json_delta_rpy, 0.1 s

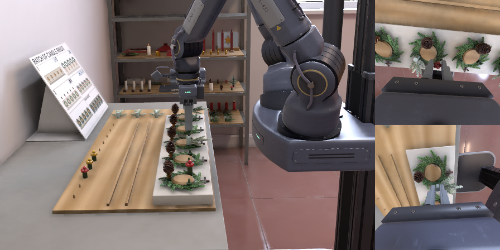R 372 -171 91, 1 0 -100, -100 0 -1, 11. L 371 30 86, 0 1 -100, -1 -100 -1, 19. Base. Camera 373 1280 459, 0 -96 -29, -100 0 -2

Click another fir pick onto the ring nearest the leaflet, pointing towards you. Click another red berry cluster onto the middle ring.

{"right": {"position": {"x": -0.6, "y": 0.4, "z": -2.3}, "rotation": {"roll": -0.2, "pitch": 0.1, "yaw": -0.5}, "grip": 0.07}, "left": {"position": {"x": 0.1, "y": -0.5, "z": -2.8}, "grip": 0.09}}
